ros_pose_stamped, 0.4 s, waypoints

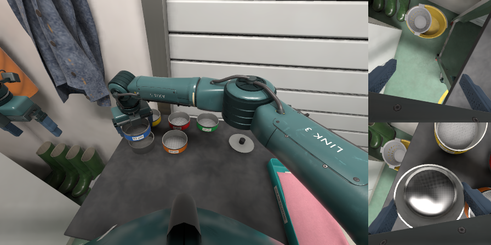R 500 182 102, 21 12 -97, 50 -86 1, 100. L 406 440 179, 12 1 -99, 0 -100 -1, 110. Base. Head 0 43. Camera 112 0 492, 73 0 -68, 0 -100 0
right_pose: {position: {x: 0.4997, y: 0.1820, z: 0.1016}, orientation: {x: -0.958, y: -0.259, z: -0.120, w: 0.029}}
right_gripper: {position: 0.1000}
left_pose: {position: {x: 0.4063, y: 0.4400, z: 0.1785}, orientation: {x: -0.998, y: 0.002, z: -0.058, w: 0.003}}
left_gripper: {position: 0.1100}
base: {forward: 0.0000, left: 0.0000, turn_left: 0.000}
head: {pan: 0.000, tilt: 0.752}

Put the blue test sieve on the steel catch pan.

right_pose: {position: {x: 0.4979, y: 0.1756, z: 0.0844}, orientation: {x: -0.961, y: -0.260, z: -0.094, w: 0.019}}
right_gripper: {position: 0.0901}
left_pose: {position: {x: 0.4063, y: 0.4397, z: 0.1789}, orientation: {x: -0.998, y: 0.002, z: -0.058, w: 0.003}}
base: {forward: -0.0001, left: -0.0001, turn_left: 0.000}
head: {pan: -0.002, tilt: 0.750}
